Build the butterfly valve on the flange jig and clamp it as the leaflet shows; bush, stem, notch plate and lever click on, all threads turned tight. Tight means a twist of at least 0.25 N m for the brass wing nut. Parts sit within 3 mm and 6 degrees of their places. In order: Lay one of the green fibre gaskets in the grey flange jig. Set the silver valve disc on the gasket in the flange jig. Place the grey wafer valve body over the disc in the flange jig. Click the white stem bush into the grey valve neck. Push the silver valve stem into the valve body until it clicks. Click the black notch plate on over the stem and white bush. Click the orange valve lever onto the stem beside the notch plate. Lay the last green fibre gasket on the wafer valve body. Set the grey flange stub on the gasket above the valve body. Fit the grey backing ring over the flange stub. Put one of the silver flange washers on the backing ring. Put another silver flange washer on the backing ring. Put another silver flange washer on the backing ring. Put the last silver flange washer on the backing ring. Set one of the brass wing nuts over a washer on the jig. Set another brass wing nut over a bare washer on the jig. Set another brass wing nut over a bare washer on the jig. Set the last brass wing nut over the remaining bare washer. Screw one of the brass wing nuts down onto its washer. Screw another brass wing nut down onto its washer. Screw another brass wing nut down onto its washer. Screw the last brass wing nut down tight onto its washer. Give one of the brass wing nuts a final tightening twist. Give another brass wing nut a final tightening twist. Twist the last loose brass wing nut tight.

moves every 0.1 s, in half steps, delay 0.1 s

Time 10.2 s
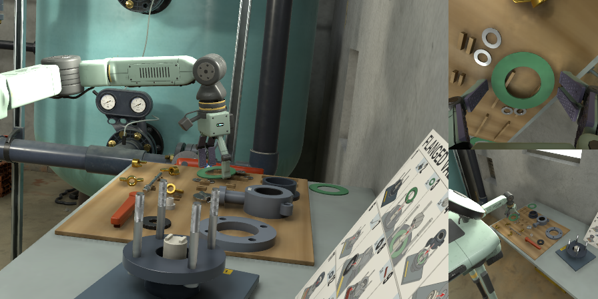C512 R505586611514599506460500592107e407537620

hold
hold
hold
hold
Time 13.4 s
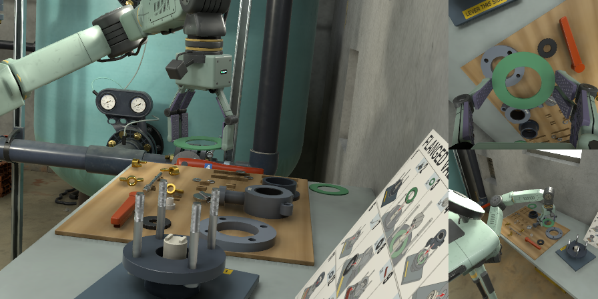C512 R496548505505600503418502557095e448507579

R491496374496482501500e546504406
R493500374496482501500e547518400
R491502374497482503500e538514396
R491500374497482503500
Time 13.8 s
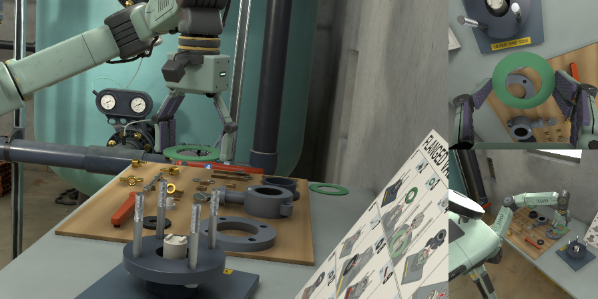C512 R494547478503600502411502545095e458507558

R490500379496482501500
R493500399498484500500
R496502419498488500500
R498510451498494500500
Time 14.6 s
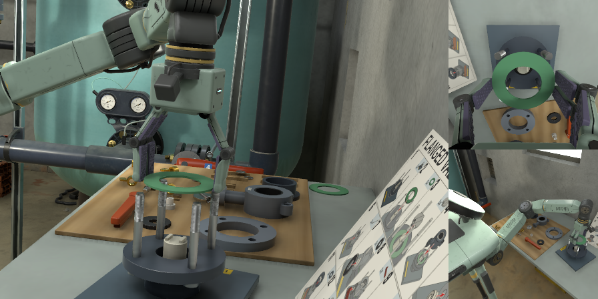C512 R492550446500600501404499530095e462509528

hold
R502500500500498500500
hold
hold
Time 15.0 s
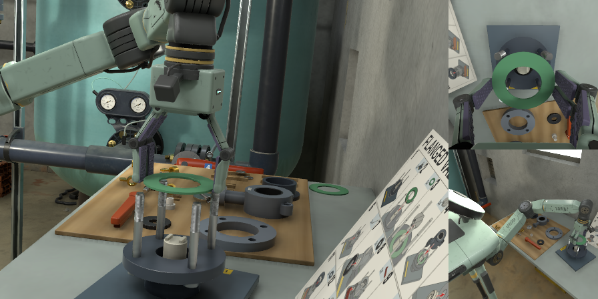C512 R492550445500600500404500529095e462509528

R500510500
R500524500
R500546500
R500562500
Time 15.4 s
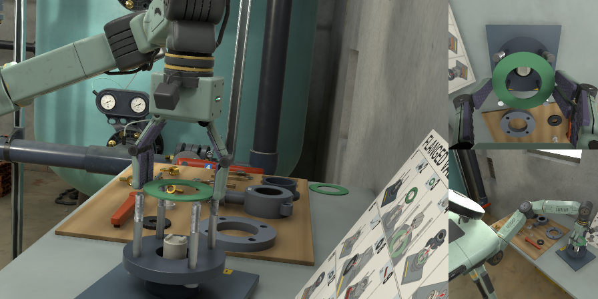C512 R492553445500600500404500529095e463509529

R500576500
R500580500
R500568500
R500542500
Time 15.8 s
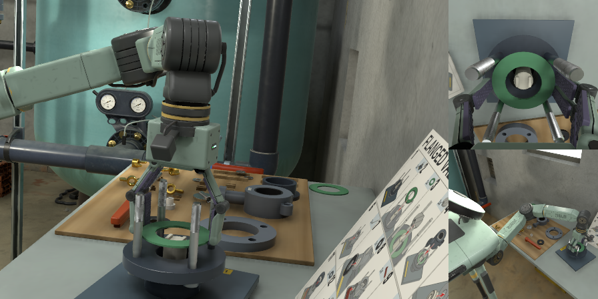C512 R492569445500600501404500529095e466516531

R500520500
hold
hold
R500500500500500500509
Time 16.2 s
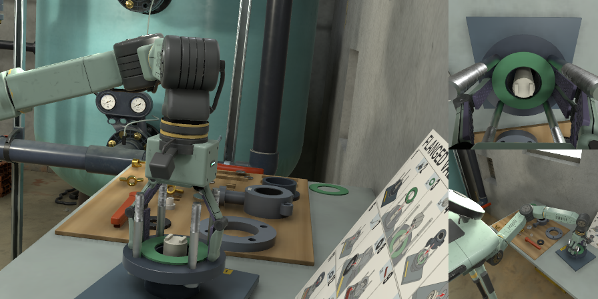C512 R492573445500600500404500529095e467519532

hold
hold
hold
hold
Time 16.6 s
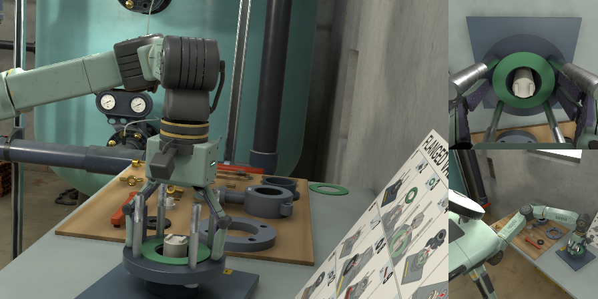C512 R492573445500600500404500529104e467519532

hold
R500478502
R501450504500498500500
R501416510
R501396520500496500500
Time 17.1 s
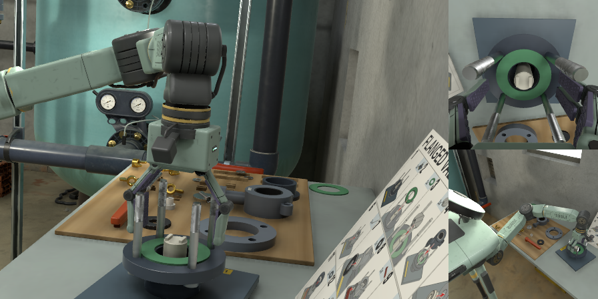C512 R492566446500600500404500528104e466517532

R504388540500492500500
R504392559500486500460
R506406581500482500460
R506426596500480502460
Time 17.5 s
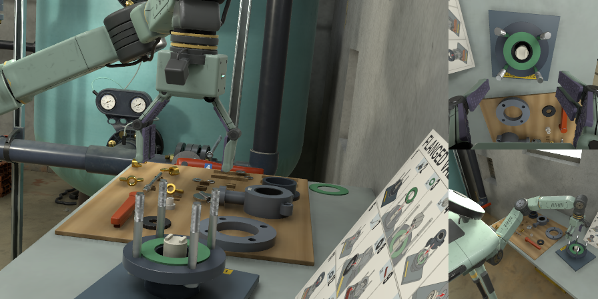C512 R493543456500600500402500521102e461506536

R507446612500476502461
R508462622502474500500
R508482628502474500500
R507498626500474502500
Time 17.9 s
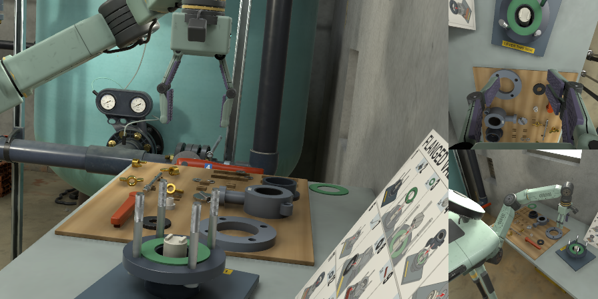C512 R494532480501600500400501504070e456500554

R509518626500474502500
R510532623500474502500
R509546619502474501500
R508558615502476501500e455524584
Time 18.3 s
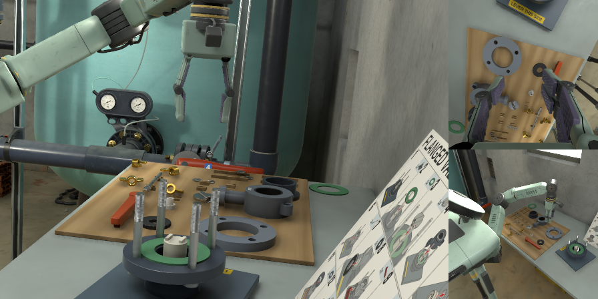C512 R496536506500600499401500484061e448501575

R507568608500478500500
R507574603500478500500
R506580597500480500500
R506584596502480500500
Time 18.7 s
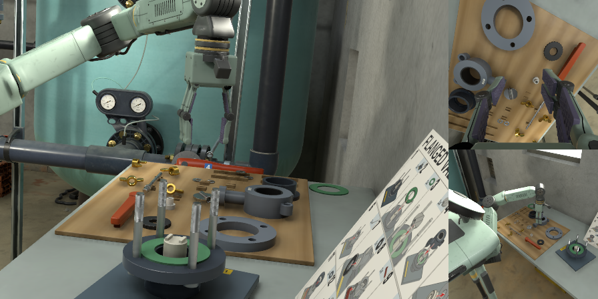C512 R498551530500600500405500468061e438508592

R507584593500480500500
R506582591500480502500
R505574583500482502500
R504564571502486500500
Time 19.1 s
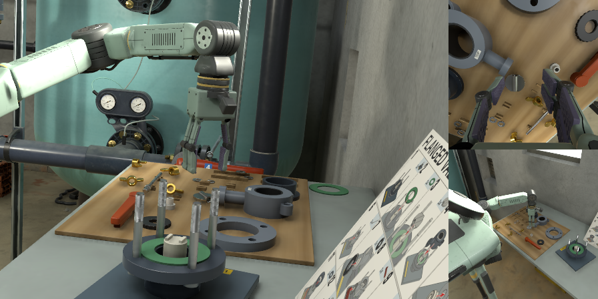C512 R499569549499600499411499454061e430518604

R503550547501492498500
R501534520500496500500
R501518506
hold
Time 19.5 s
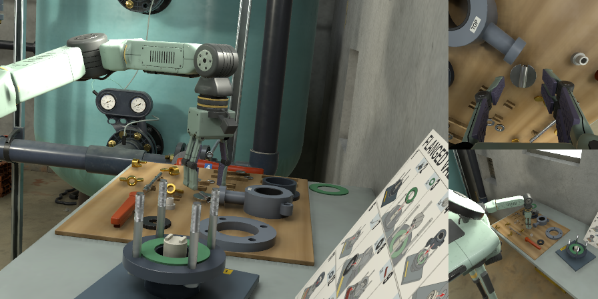C512 R499579558500600500414499449061e425523609

hold
hold
R500512498500498500500
R500526498
R498528500
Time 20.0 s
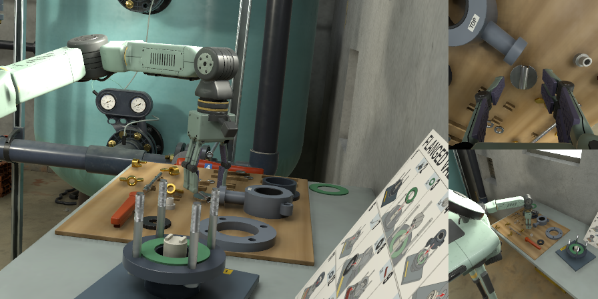C512 R500581558500600500414500449061e426524609

R498520500
R500510500
hold
hold
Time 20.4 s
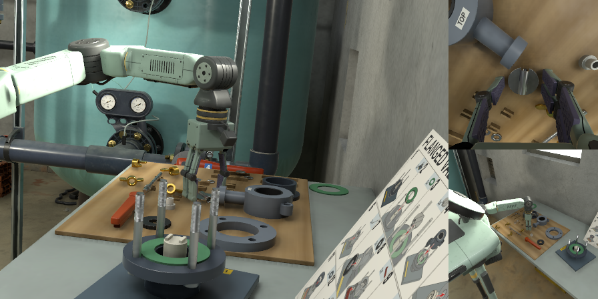C512 R499585558500600500414499449061e426526610

R500500500500500498486
hold
hold
hold
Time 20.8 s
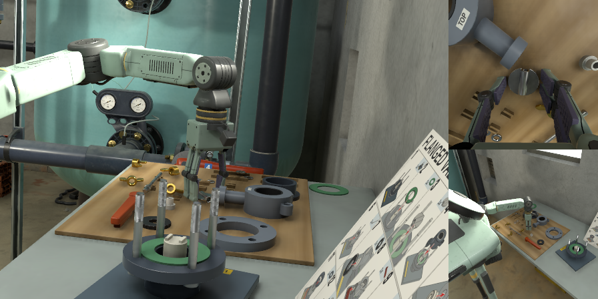C512 R499585558500600500414500449052e425526610

hold
hold
R500500500500500500497
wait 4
R500478498
R498454492
R498440469502504500500
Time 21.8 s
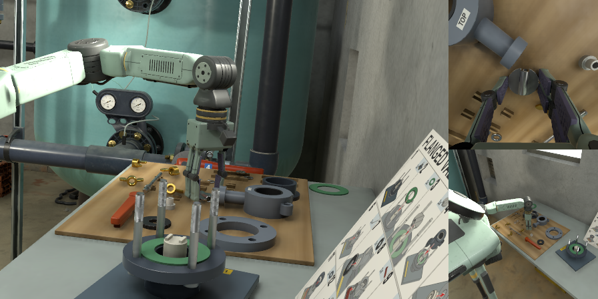C512 R499583558500600499414500449049e425526610

R496444441500510502500
R494454411500516502500
R493460388500522500500
R492462376500524500500
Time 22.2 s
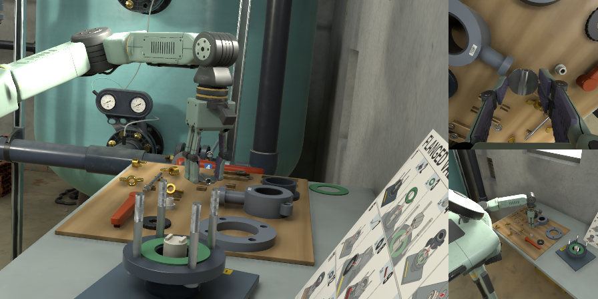C512 R499572546500600500411500454049e430519605

R491460374500522500500
R492462378500522500500
R492462380500522500500
R492462376498522500500
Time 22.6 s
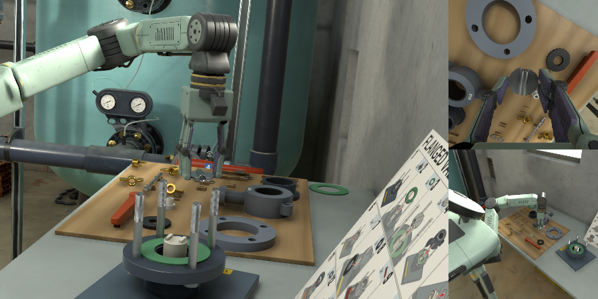C512 R497562517500600501404500472049e446512587

R491462374498522499500
R492462376500524498500
R492462378500522500500
R491462374498522500500
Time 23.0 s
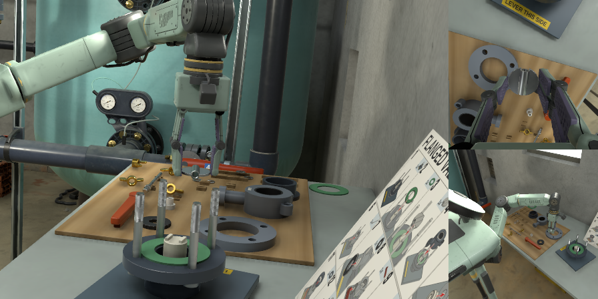C512 R495555493500600500401500487049e454509572

R492462376498522499500
R492464376500524498500
R492474378500522500500
R493498390500520500500
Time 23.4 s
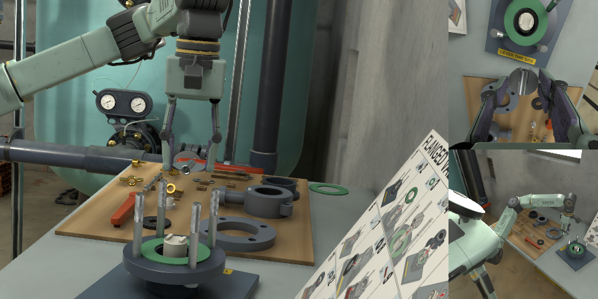C512 R493547467500600500400500503049e460506548

R494526411500516498500
R497554439498512499500
R499570465498506499500
R500564485
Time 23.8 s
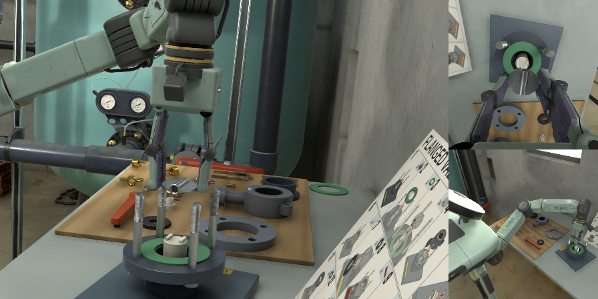C512 R491551447500600501401500516049e463509530

R501546496
R500522500
hold
hold
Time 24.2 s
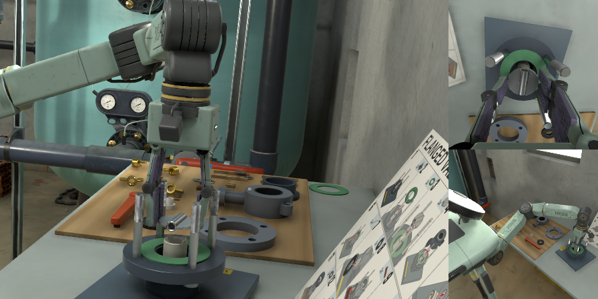C512 R492562445500600500401500516049e465514530

hold
R500508502500502500500
R500516502498504500500
R500520502
R500518502
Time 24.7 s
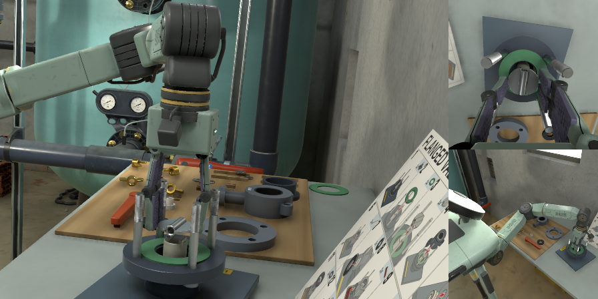C512 R491563445500600499402500518049e465515531

R500512500
R500504500
hold
hold
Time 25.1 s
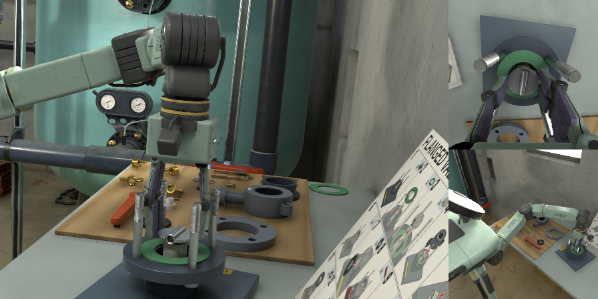C512 R491566445500600499402500518049e465516532

R500500500500500502509
hold
hold
hold
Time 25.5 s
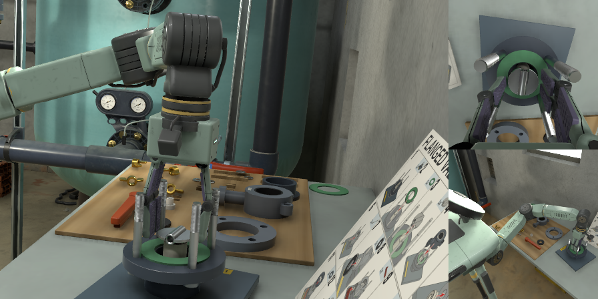C512 R491566445499600499402499518058e466516532

hold
hold
R500478500
R501450504
R505418513500494498500
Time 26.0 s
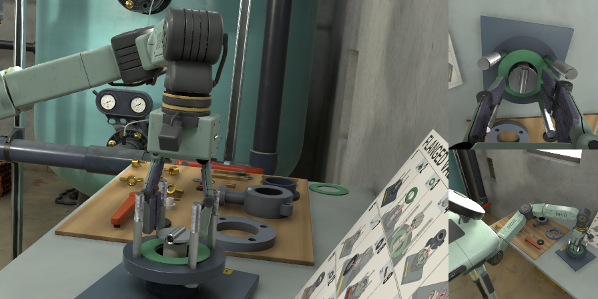C512 R492563445499600499402499518058e465515531

R511402526502488500500
R519410551502476500500
R528430571500466500540
R538462594500456500540
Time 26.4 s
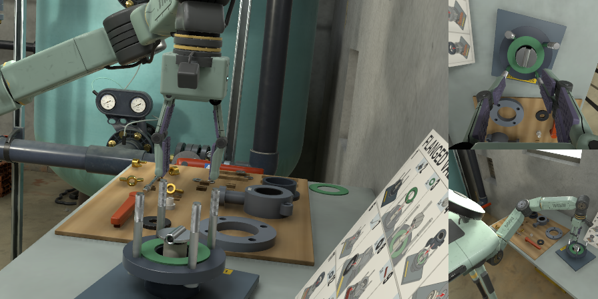C512 R495544453500600500400500505058e462507533

R544488611500450502540
R546512616500446500540
R544526617500446500536
R543532615502448501500e491520579
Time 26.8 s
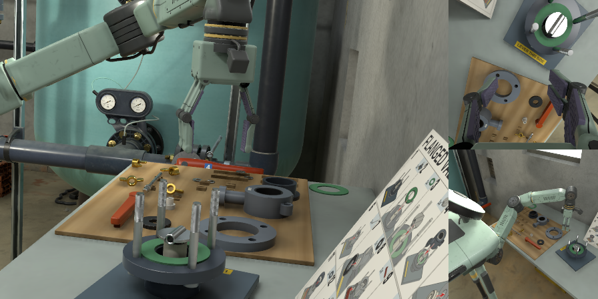C512 R505544480500600499407500463090e458504554

R545534612502448501500e493530572
R545536614502446500500
R545534612500448500500
R545532614500446500500
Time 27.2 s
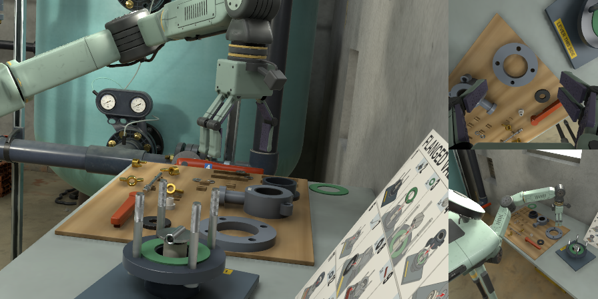C512 R513550501500600500425500434108e456509566

R546534616500446500500
R546534616502446500500
R545534614502448500500
R541538607502450500500
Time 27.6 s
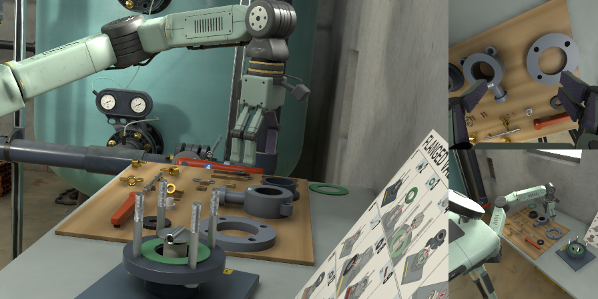C512 R523557526500600500457500410108e452512578

R539544599500454500500
R530558577500466500500
R519568551502478500500
R510558522502488500500
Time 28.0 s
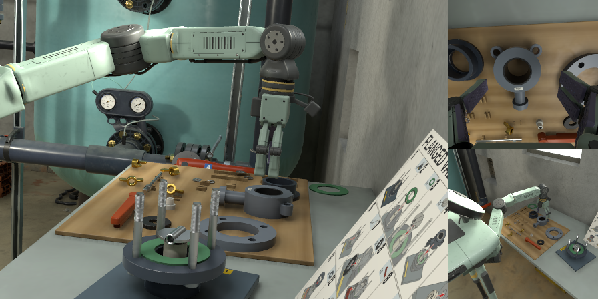C512 R531568545499600500485499401108e450517584

R504540507
R500518500
hold
R500500500
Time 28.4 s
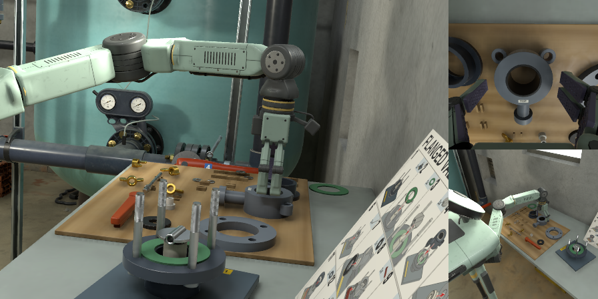C512 R531575547499600500489500401108e450521586

hold
hold
R500520500
R500540498
R500544500
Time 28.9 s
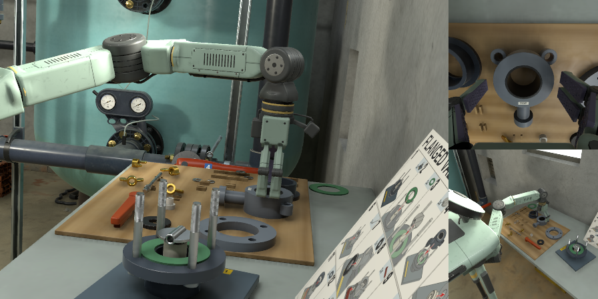C512 R531578547500600500489500401108e451521586

R500534500500500498500
R500518500
hold
hold
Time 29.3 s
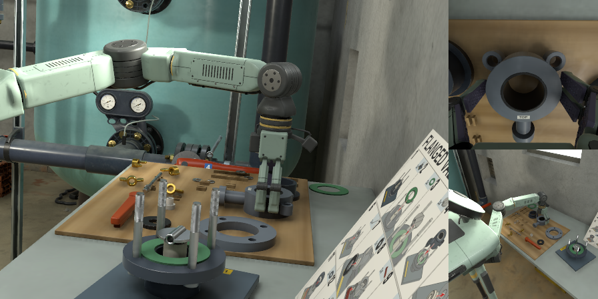C512 R531584547500600500489500401108e450524587

R500500500500500500478
hold
hold
hold
hold
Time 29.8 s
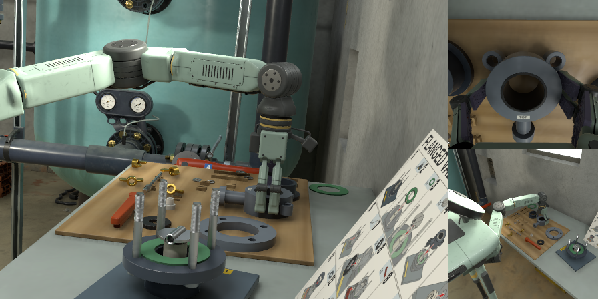C512 R531584547500600500489500401096e450525587

hold
hold
R500500500500500500492
hold
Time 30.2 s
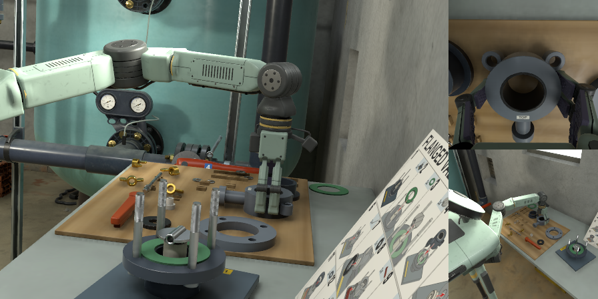C512 R531584547500600500489500401093e450525587

hold
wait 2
R499480496500502500500
R495460489500506500500
R487444464500518500500
